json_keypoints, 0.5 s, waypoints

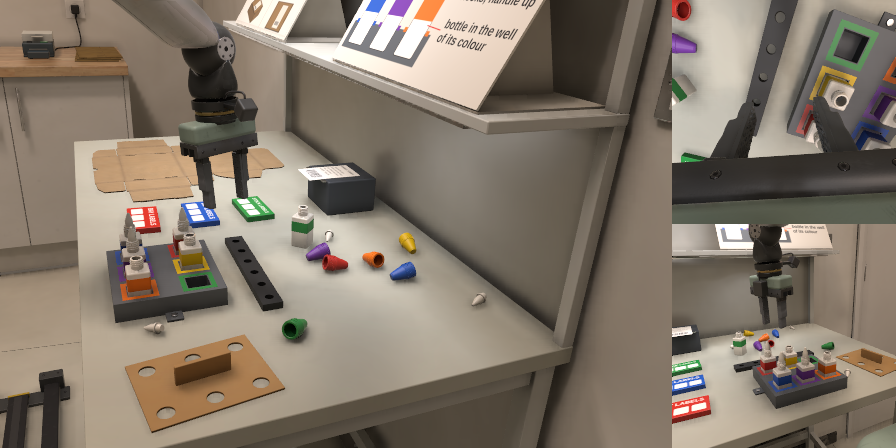R 481 171 136, 7 -8 -99, -92 -39 -3, 52. Base. Camera 292 -695 465, 37 84 -39, 92 -38 5
{"arm": {"points": [472.8, 179.9, 255.6, 514.0, 184.8, 137.4, 448.0, 156.7, 135.0]}, "base": [0.0, 0.0, 0.000]}

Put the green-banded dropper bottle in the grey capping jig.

{"arm": {"points": [607.8, 257.6, 229.9, 650.8, 265.7, 112.5, 600.7, 214.3, 112.6]}, "base": [0.1, 0.0, 0.000]}
